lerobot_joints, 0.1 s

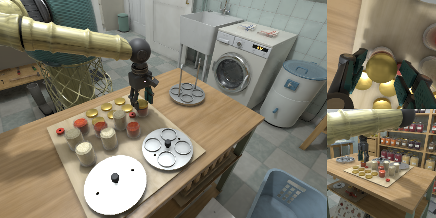R joints 106 41 66 101 99 74 -107, 758 -166 80, 0 1 -100, -28 -96 0, 60. Torso joints 629. Base. Camera 1171 -624 565, -41 64 -65, 82 57 3
{"j1.pos": 105.6, "j2.pos": 40.8, "j3.pos": 65.9, "j4.pos": 101.3, "j5.pos": 99.4, "j6.pos": 74.2, "j7.pos": -107.1, "grip.pos": 54, "t1.pos": 629.5, "forward.pos": 0.0, "left.pos": 0.0, "turn_left.pos": 0.0}

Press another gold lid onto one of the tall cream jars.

{"j1.pos": 106.7, "j2.pos": 40.9, "j3.pos": 66.3, "j4.pos": 101.7, "j5.pos": 100.3, "j6.pos": 75.1, "j7.pos": -107.1, "grip.pos": 54, "t1.pos": 629.6, "forward.pos": 0.1, "left.pos": 0.0, "turn_left.pos": 0.0}
